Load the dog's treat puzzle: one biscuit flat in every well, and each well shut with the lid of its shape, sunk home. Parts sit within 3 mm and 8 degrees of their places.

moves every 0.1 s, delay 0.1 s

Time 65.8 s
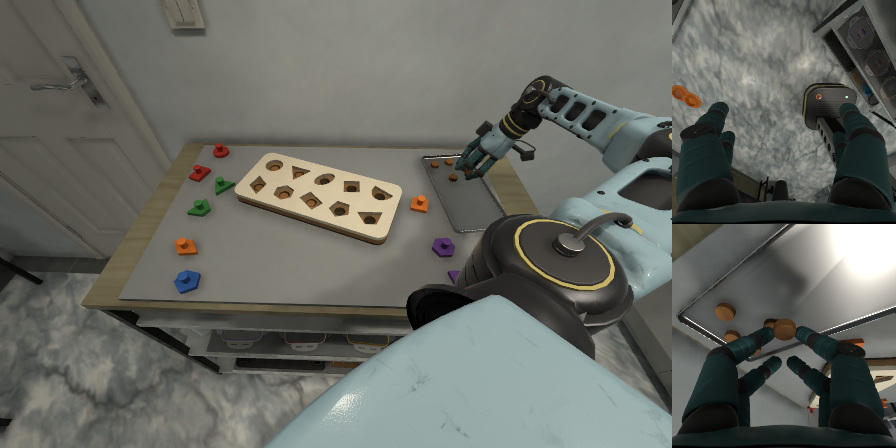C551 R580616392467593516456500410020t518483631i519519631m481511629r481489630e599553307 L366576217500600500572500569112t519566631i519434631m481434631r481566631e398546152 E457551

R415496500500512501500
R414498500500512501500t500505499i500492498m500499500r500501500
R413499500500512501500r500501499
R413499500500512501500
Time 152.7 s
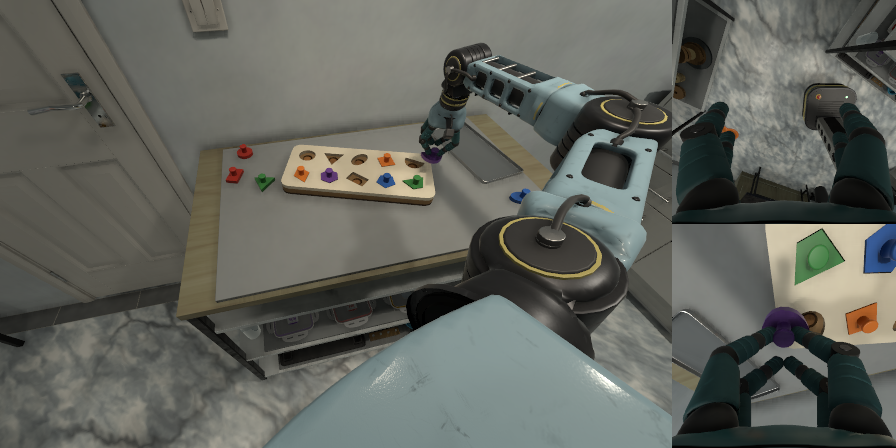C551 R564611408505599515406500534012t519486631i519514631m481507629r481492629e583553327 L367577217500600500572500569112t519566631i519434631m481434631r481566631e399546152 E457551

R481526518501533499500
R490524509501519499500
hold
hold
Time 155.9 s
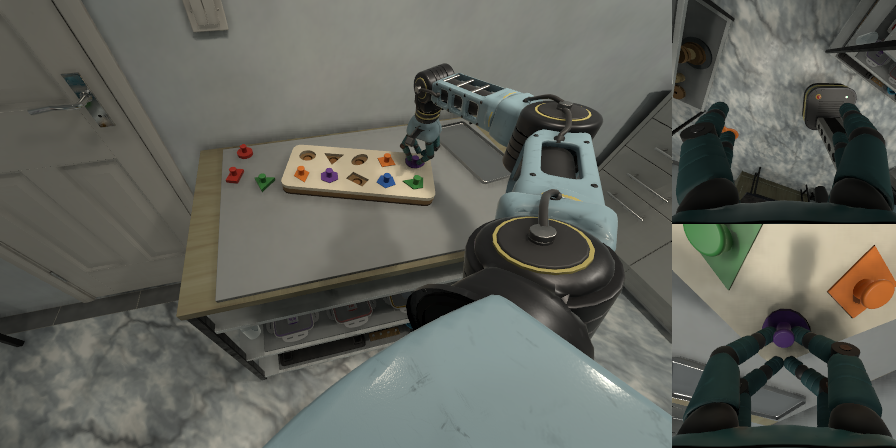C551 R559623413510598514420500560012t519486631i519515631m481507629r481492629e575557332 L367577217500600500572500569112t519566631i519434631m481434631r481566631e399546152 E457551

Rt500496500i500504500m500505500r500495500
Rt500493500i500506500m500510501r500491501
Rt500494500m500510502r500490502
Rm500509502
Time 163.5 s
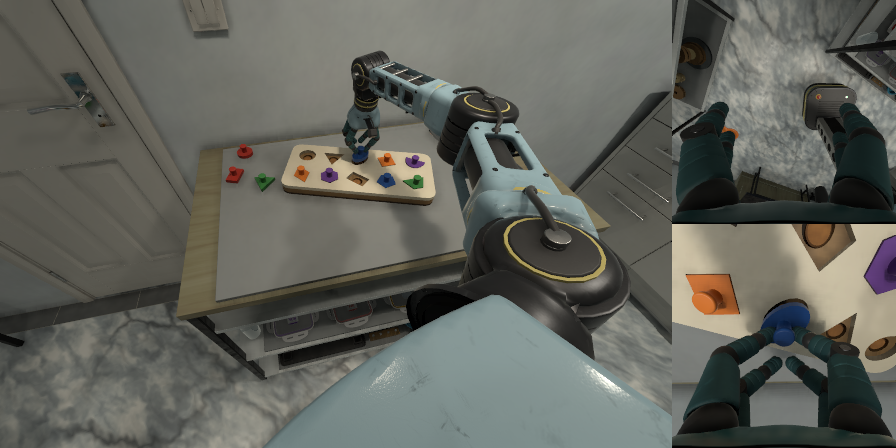C551 R516618418496598517403500477011t519486631i519514631m481509629r481490629e553559341 L367577217500600500572500569112t519566631i519434631m481434631r481566631e399546151 E457551

R501501499501500501500
R500504499501501501500
R500506498
R500507499
R500507499
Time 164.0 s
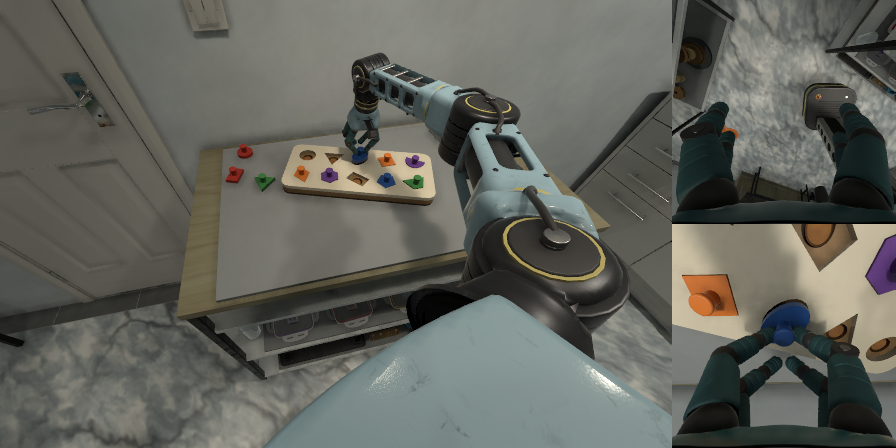C551 R516619418495598518403500478011t519486631i519514631m481509629r481490629e553559340 L367577217500600500572500569112t519566631i519434631m481434631r481566631e399546151 E457551

R501507499
R501507499
R501507499
hold
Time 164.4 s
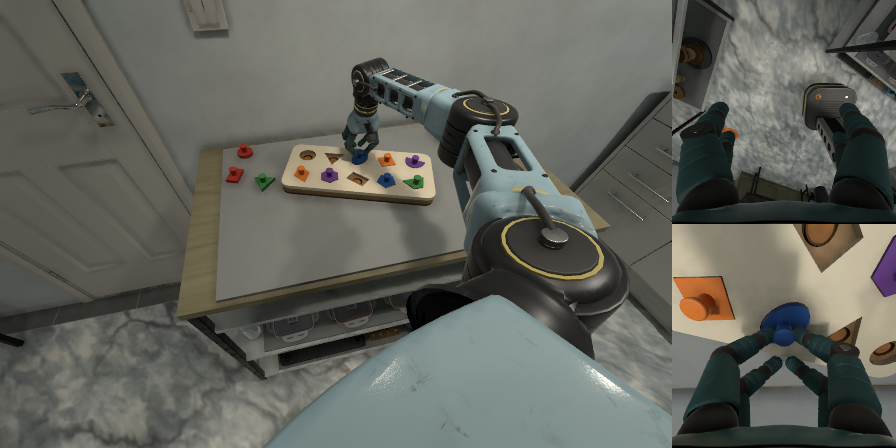C551 R516622418495598518402499478011t519486631i519514631m481509629r481490629e553560340 L367577217500600500572500569112t519566631i519434631m481434631r481566631e399546151 E457551

R500503499
hold
hold
Rt500503499
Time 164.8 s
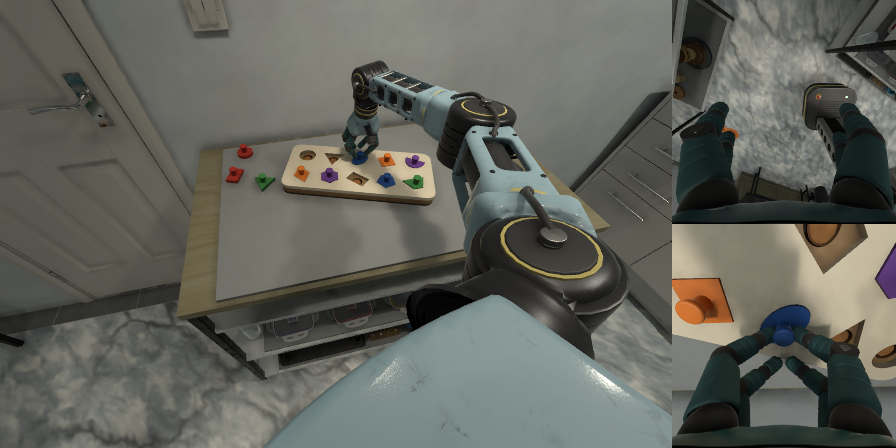C551 R516623419495598518402499478011t519486631i519514631m481509629r481490629e553561341 L367577217500600500572500569112t519566631i519434631m481434631r481566631e399546152 E457551

R500500499t500501500i500497499
Rt500499500i500501500m500501500r500499500
Rt500497500i500503500m500503500r500497500
R501500500t500495500i500505500m500505500r500495500
Rt500493500i500507500m500508501r500492501
Rt500493500i500507500m500508501r500492501
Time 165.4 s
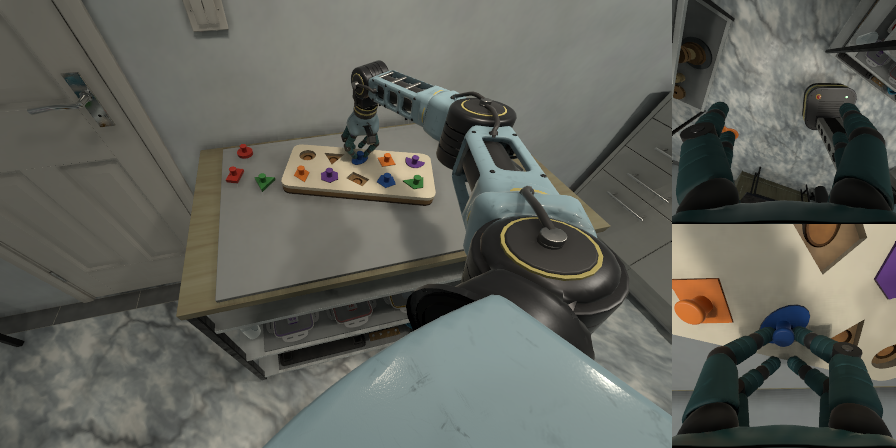C551 R516623418495598518402499478019t519482631i519518631m481513629r481486629e553561341 L367577217500600500572500569112t519566631i519434631m481434631r481566631e399546152 E457551

Rt500494500i500507500m500507501r500494501
Rm500505501r500496501
R500499499t500496500i500505500m500504501r500496501
R500495499t500497501m500503501
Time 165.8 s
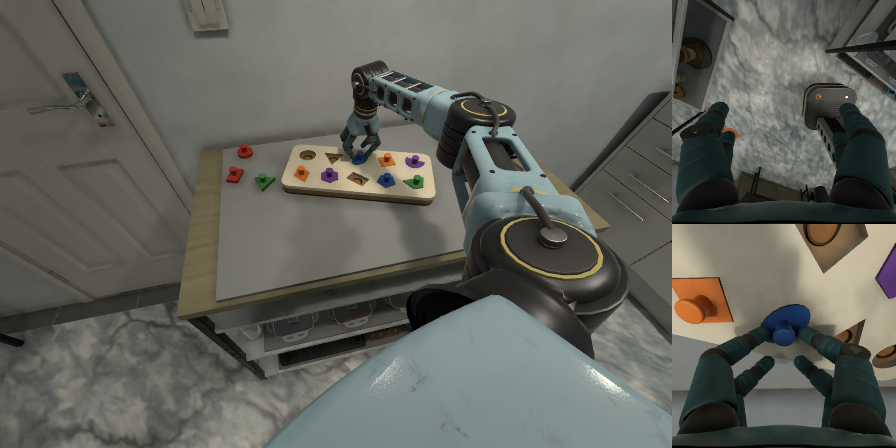C551 R516623419495598518402499478030t519477631i519523631m481520630r481481630e553561341 L367577217500600500572500569112t519566631i519434631m481434631r481566631e399546152 E457551

R500490499500500499500t500500501i500501501
R501483499t500502500i500498500
R501477498t500501500i500498500m500499500r500501500
R501473498t500501500i500498500m500501500r500499501
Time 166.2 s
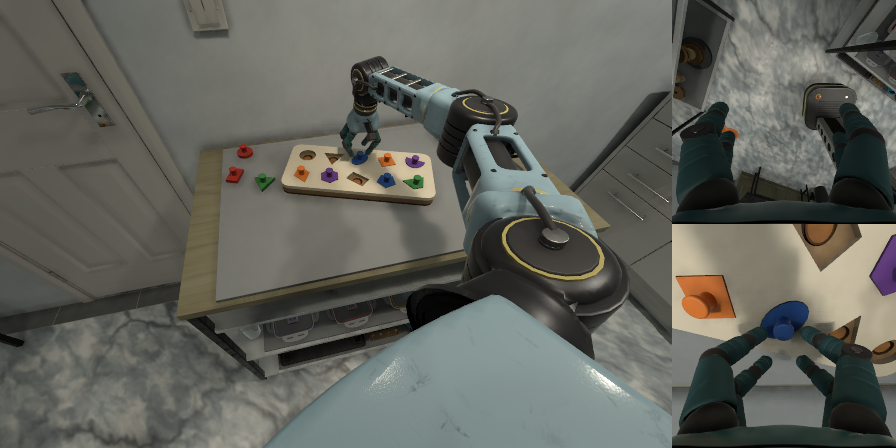C551 R516619418496598518402500478032t519476631i519524631m481522631r481478631e553559341 L367577217500600500572500569112t519566631i519434631m481434631r481566631e399546151 E457551

R501470499
R501472499t500501500
R500475499r500499500
R500483499
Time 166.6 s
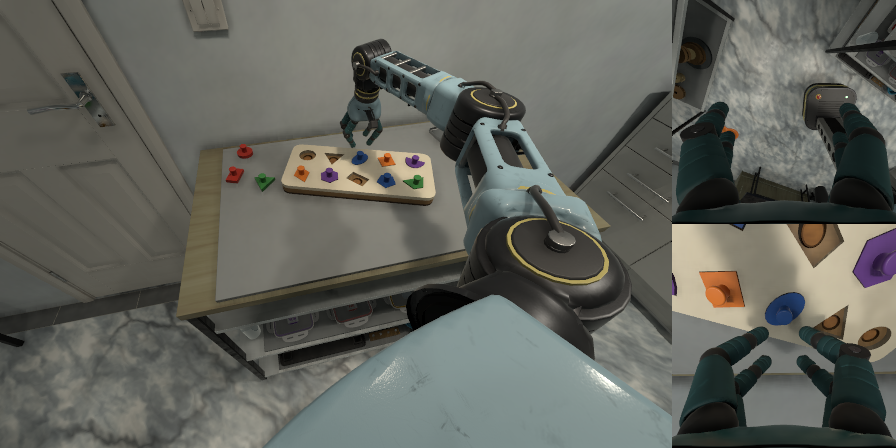C551 R516612418496598518402500478030t519477631i519523631m481523631r481477631e554557341 L367577217500600500572500569112t519566631i519434631m481434631r481566631e399546151 E457551

hold
hold
hold
hold
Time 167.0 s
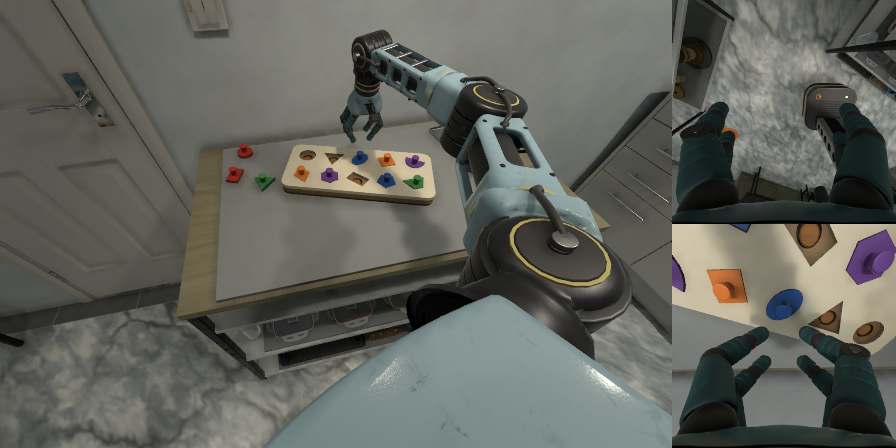C551 R516609418496598518402500478030t519477631i519523631m481523631r481477631e553556341 L367577217500600500572500569112t519566631i519434631m481434631r481566631e399546151 E457551

B501500501
B507502510
B519506525
B533511543
R495500500 B543515555
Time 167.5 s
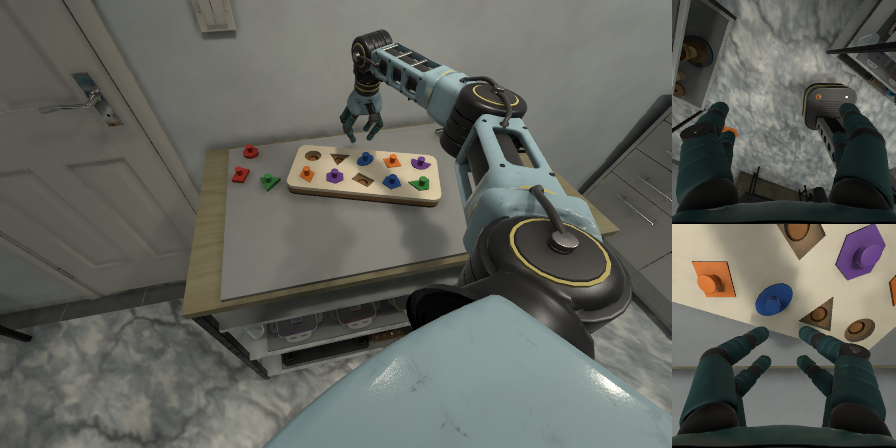C551 R514608419495598518402500478030t519477631i519523631m481523631r481477631e546556344 L366576217499600500572500569112t519566631i519434631m481434631r481566631e396546152 E457551

B547516561
B546516559
B539514551
B528510537
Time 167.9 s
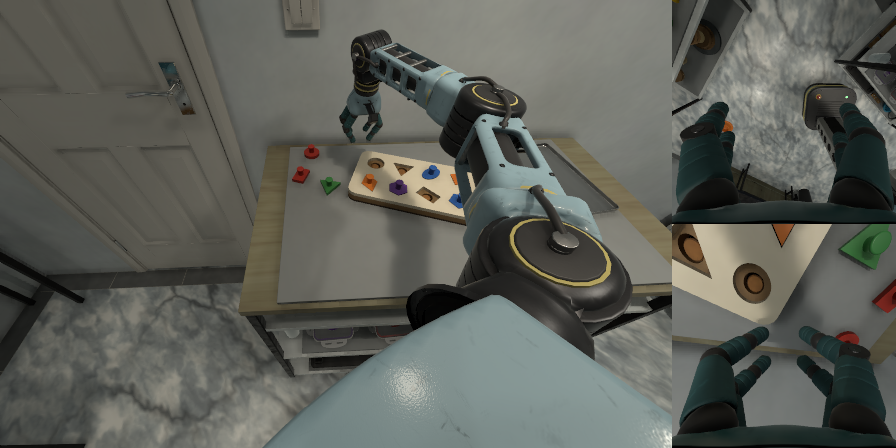C551 R516609418497598517402501478030t519477631i519523631m481523631r481477631e551556341 L367578217501600500572500569112t519566631i519434631m481434631r481566631e400546150 E457551

B514504519
hold
hold
hold
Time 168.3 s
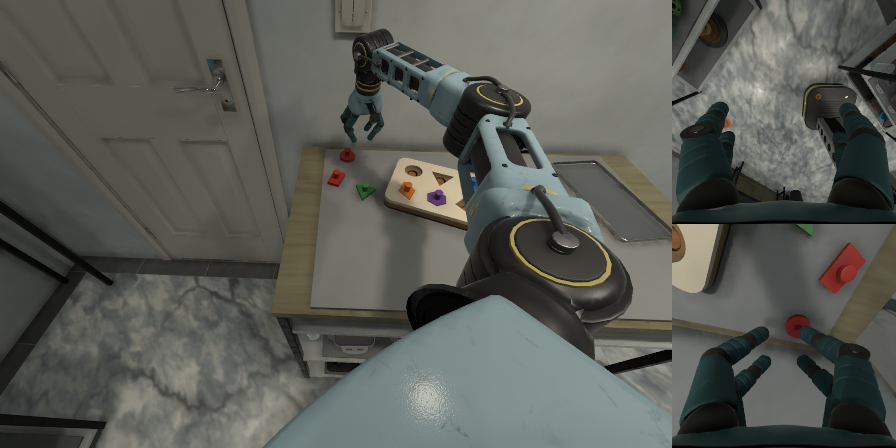C551 R516608418497598518402501478030t519477631i519523631m481523631r481477631e555556340 L367577216500600500572500569112t519566631i519434631m481434631r481566631e400547151 E457551

hold
hold
hold
hold
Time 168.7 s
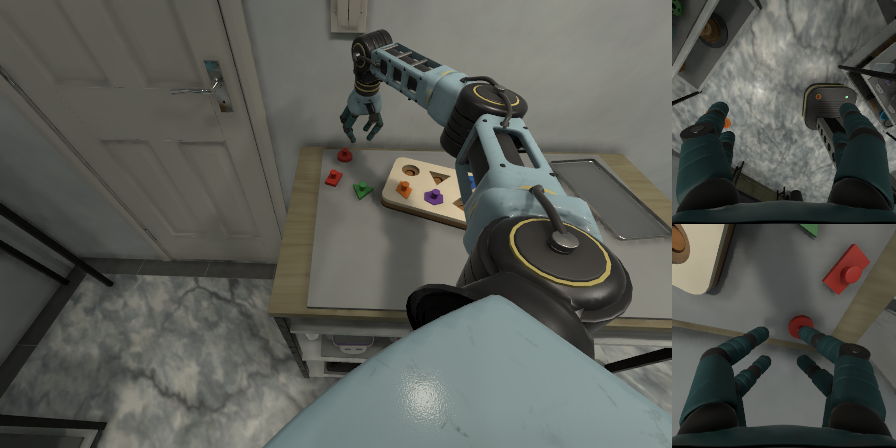C551 R516609418496598517402500478030t519477631i519523631m481523631r481477631e553556341 L367577217500600500572500569112t519566631i519434631m481434631r481566631e399546151 E457551

hold
hold
hold
hold
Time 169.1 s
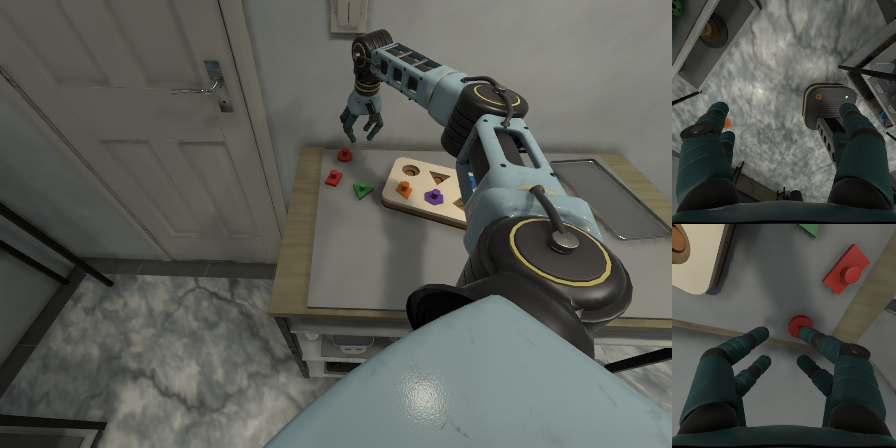C551 R516608418496598518402500478030t519477631i519523631m481523631r481477631e553556341 L367577217500600500572500569112t519566631i519434631m481434631r481566631e399546152 E457551

R501499489i500499500
R501499476500499500500
R502499457
R502501442499498500500
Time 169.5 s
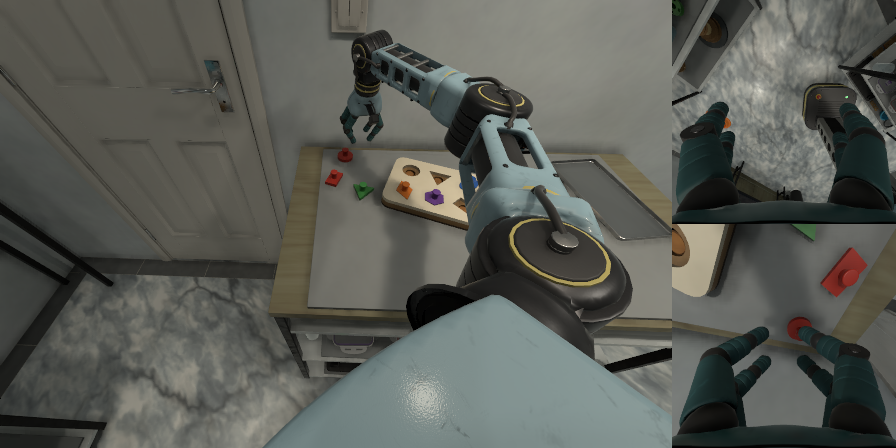C551 R516608416496598518402500478030t519477631i519523631m481523631r481477631e557556340 L367577217500600500572500569112t519566631i519434631m481434631r481566631e399546151 E457551

R502508433499497500500
R502517433
R501525447
R501529464
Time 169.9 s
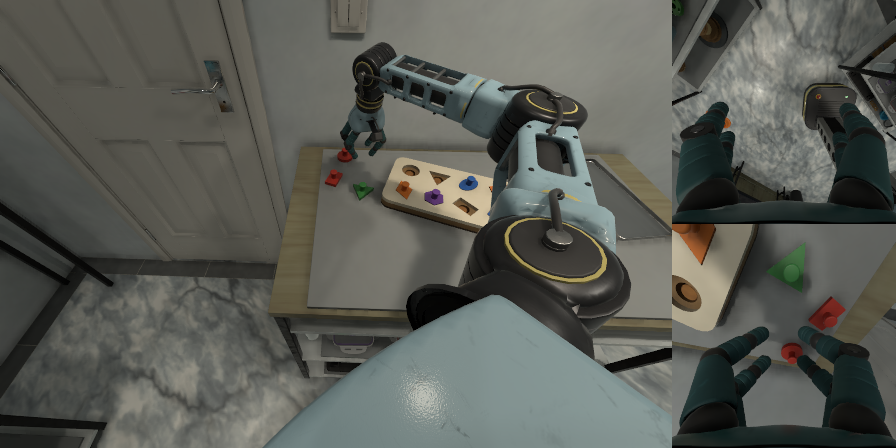C551 R516610399496598519403501476029t519477631i519522631m481523631r481477631e572555334 L367577217500600500572500569112t519566631i519434631m481434631r481566631e399546152 E457551

R500523480498499501500
hold
R501506496
hold
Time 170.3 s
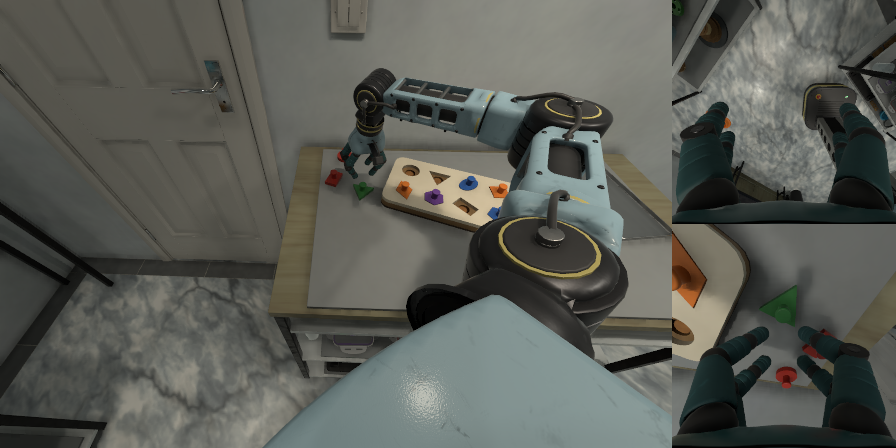C551 R516618390496598517403500475029t519477631i519522631m481523631r481477631e577556331 L367577217500600500572500569112t519566631i519434631m481434631r481566631e399546152 E457551

hold
hold
R501509499
R501519499
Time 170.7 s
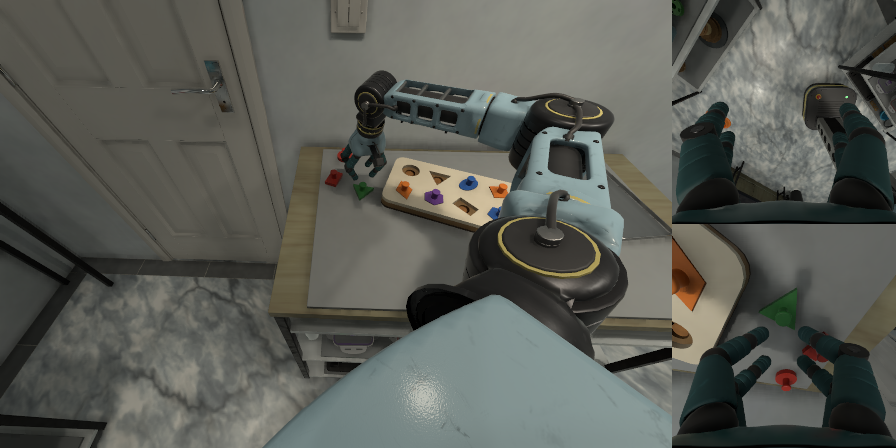C551 R516618390495598517403500474029t519477631i519522631m481523631r481477631e577556331 L367577217500600500572500569112t519566631i519434631m481434631r481566631e399546152 E457551

R501526499
R501527499t500501500i500499500r500501500
R501520500t500504499i500494499m500494499r500506499
R501513499t500505500i500495500m500495500r500505500
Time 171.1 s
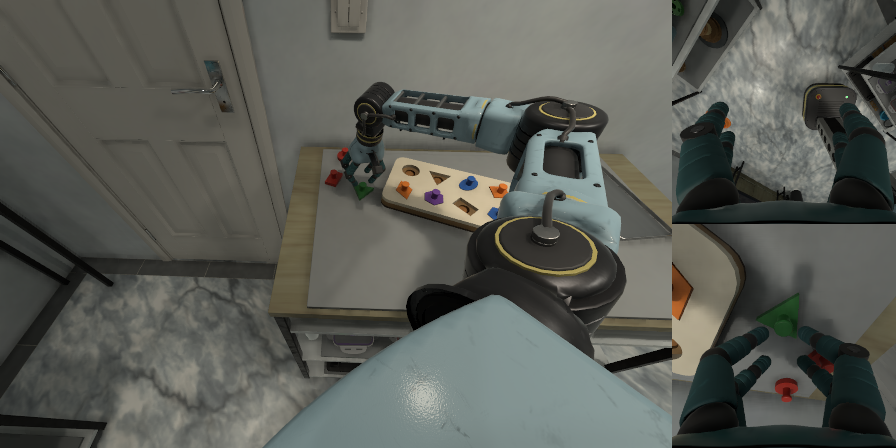C551 R516624390496599517403500474029t519477631i519522631m481523631r481477631e576557332 L367577217500600500572500569112t519566631i519434631m481434631r481566631e399546152 E457551

Rt500510500i500495500m500490500r500510500
Rt500504500i500496500m500496500r500504500
R500501499t500505500i500495500m500496500r500505500
Rt500503500i500495500m500497500r500503500
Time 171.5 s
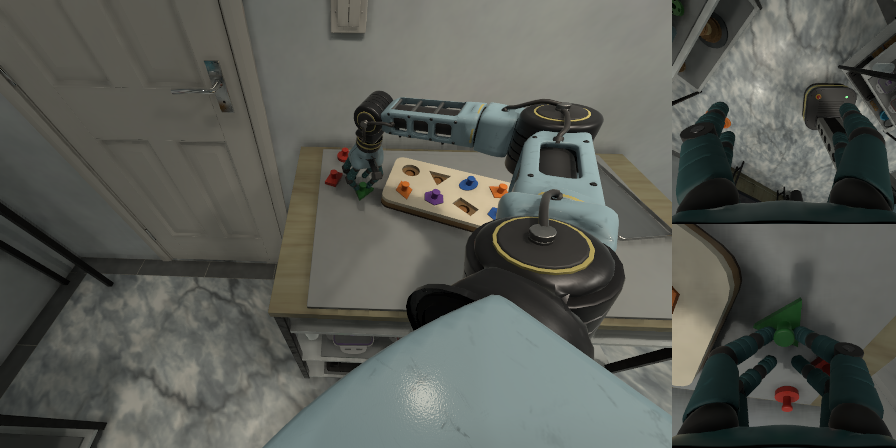C551 R516628390495598517403500474015t519485631i519516631m481515631r481485631e576558332 L367577217500600500572500569112t519566631i519434631m481434631r481566631e399546152 E457551

R500500500t500503499i500497499m500497499r500504499
R500498500t500504498i500495498m500494498r500506498
R501489500
R502476500t500505498i500493497m500495498r500505498
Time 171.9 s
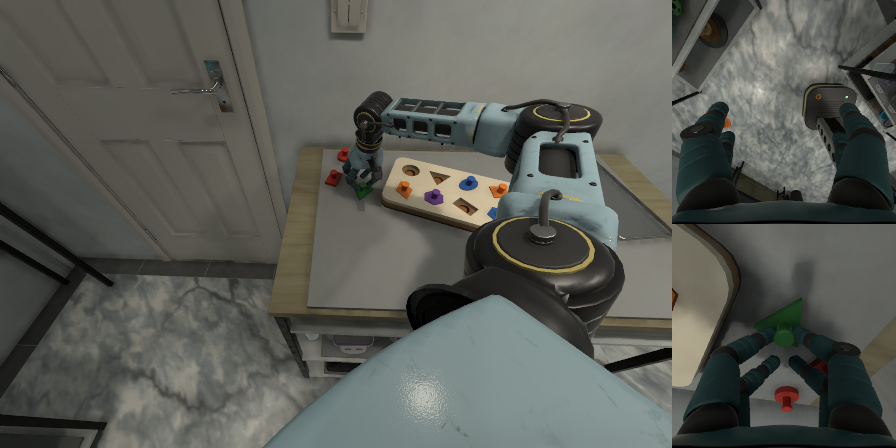C551 R516628390495598517403500474012t519486631i519515631m481511630r481490630e576558332 L367577217500600500572500569112t519566631i519434631m481434631r481566631e399546152 E457551

R509458500t500505499m500497499
R518447501500501500500
R539453504500503500500i500493498
R558467508500504500500
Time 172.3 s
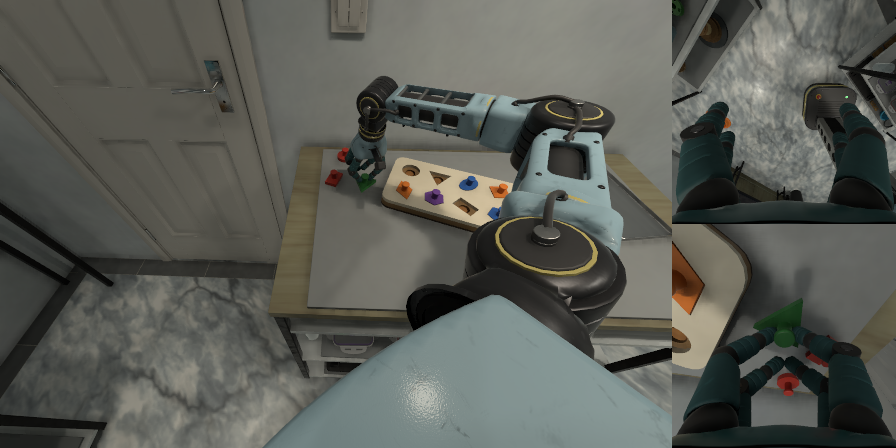C551 R518618390495598517403500474012t519487631i519515631m481508629r481493629e578556330 L367577217500600500572500569112t519566631i519434631m481434631r481566631e399546152 E457551

R573483511500505500500
R581492512500505500500
R584497512500505499500
R584499511500505499500
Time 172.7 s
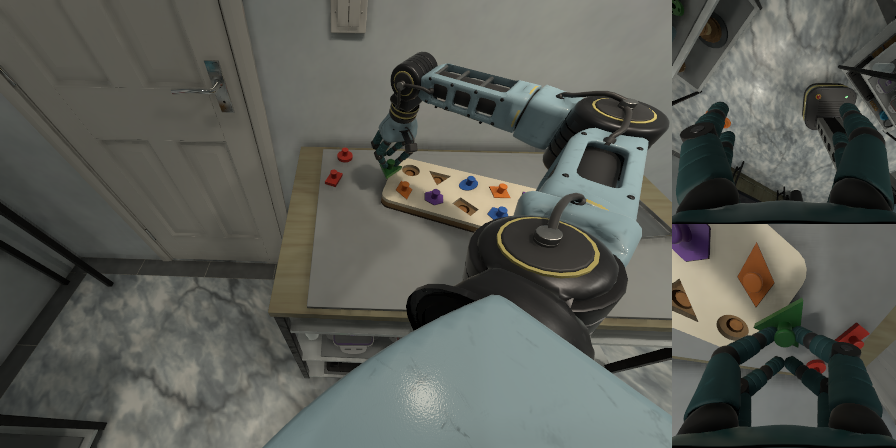C551 R536611394496598517402499479012t519487631i519515631m481508629r481493629e586552324 L367577217500600500572500569112t519566631i519434631m481434631r481566631e399546152 E457551

R582503511500505499500e518496481
R576509510500505500500e512499486
R559519508
R539526504
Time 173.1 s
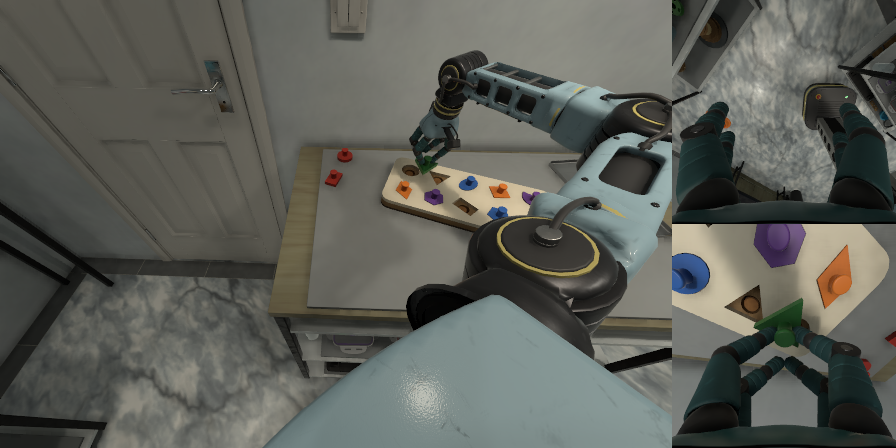C551 R561611398497598517401500484012t519487631i519515631m481508629r481493629e592550318 L367577217500600500572500569112t519566631i519434631m481434631r481566631e399546152 E457551

R520522502
R508513500501501499500
hold
hold
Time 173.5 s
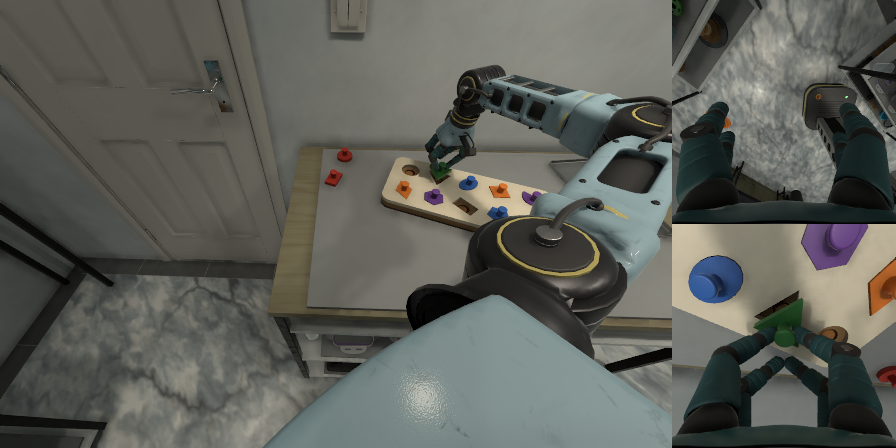C551 R571618399497598517401500486012t519487631i519515631m481508629r481493629e593550317 L367577217500600500572500569112t519566631i519434631m481434631r481566631e399546152 E457551

hold
hold
hold
R501501498500499500500
R501503497
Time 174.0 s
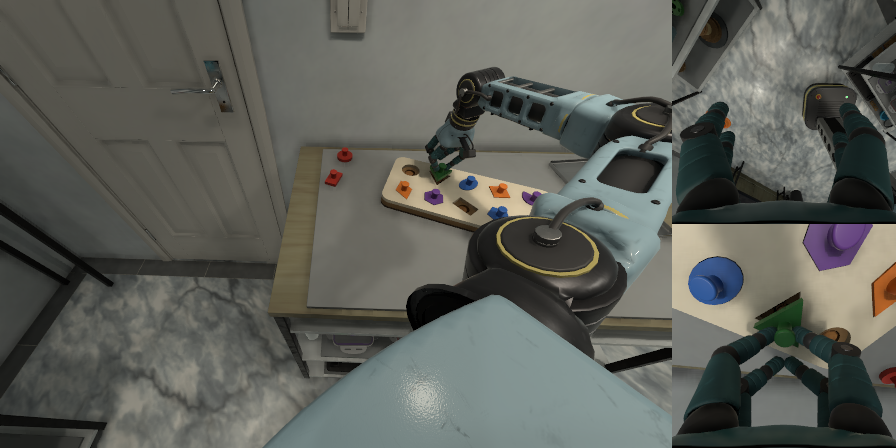C551 R571618399498598518401500486012t519487631i519515631m481508629r481493629e593550317 L367577217500600500572500569112t519566631i519434631m481434631r481566631e399546152 E457551

R501504497
R501504498500499500500
R501504499
R500505499
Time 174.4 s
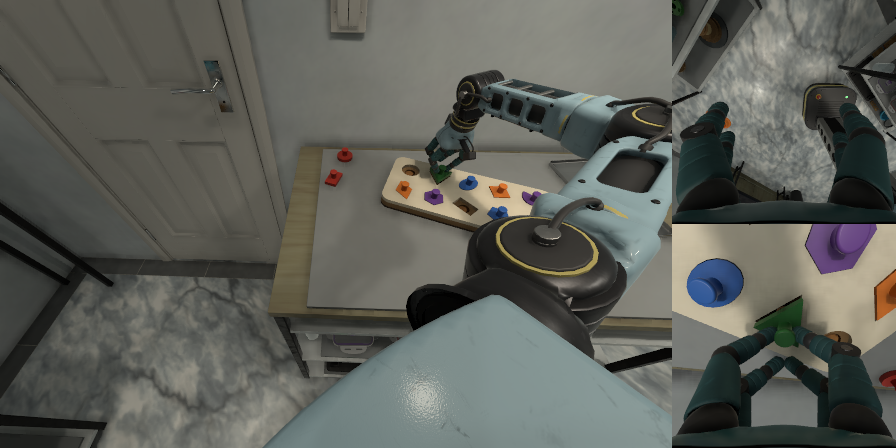C551 R571620399497598518401500485012t519487631i519515631m481508629r481493629e593550316 L367577217500600500572500569112t519566631i519434631m481434631r481566631e399546152 E457551

R500506499
R500507499
R500507499
R500506499
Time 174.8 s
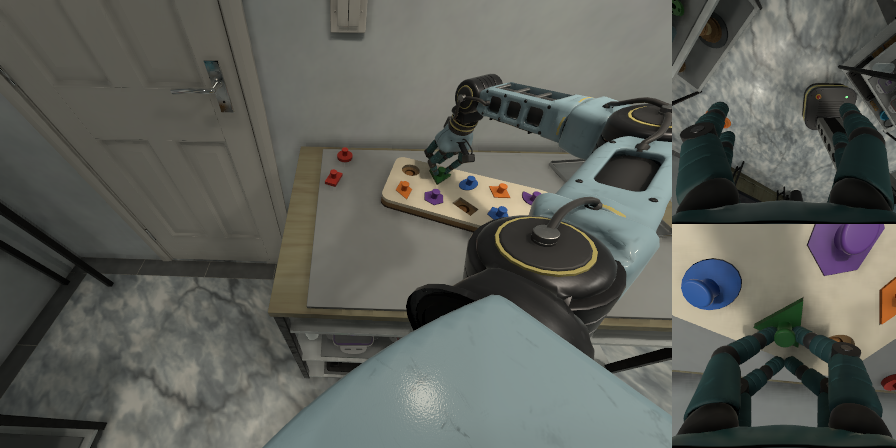C551 R571622399497598517401500484012t519487631i519515631m481508629r481493629e593551317 L367577217500600500572500569112t519566631i519434631m481434631r481566631e399546152 E457551

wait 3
Rt500504499
Rt500502499i500497499
R500500499t500499500i500501500m500501500r500499500
Rt500497500i500503500m500503500r500497500
Rt500496500i500505500m500505500r500495500
